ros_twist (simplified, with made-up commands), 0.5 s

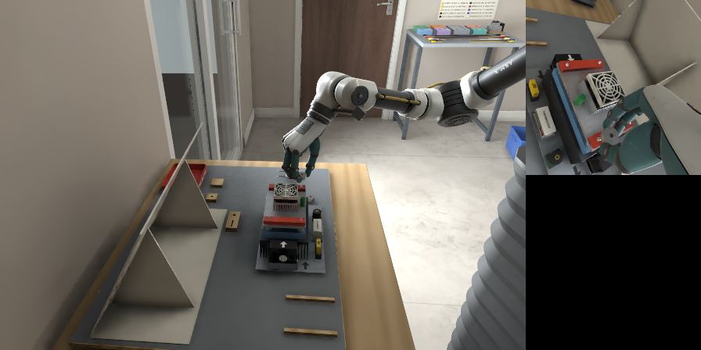R 465 -385 973, 0 0 -100, 93 37 0, 15, tips 15 32 124, 24 63 125, 6 61 125, -10 43 56, -22 41 51. Base. Camera 703 396 1466, -15 -84 -52, -98 19 -2

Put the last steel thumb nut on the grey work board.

twist: {linear: {x: -0.024, y: -0.067, z: 0.007}, angular: {x: 0.01, y: 0.00, z: -0.56}}
gripper: {position: 0.001}
thumb: {thumb_x: 0.000, thumb_y: 0.000, thumb_z: 0.000}
index: {index_x: 0.000, index_y: 0.000, index_z: 0.000}
middle: {middle_x: 0.000, middle_y: 0.000, middle_z: 0.000}
ring: {ring_x: 0.000, ring_y: 0.000, ring_z: 0.000}
little: {little_x: 0.000, little_y: 0.000, little_z: 0.000}
cmd_vel: {linear: {x: 0.000, y: 0.000}, angular: {z: 0.000}}
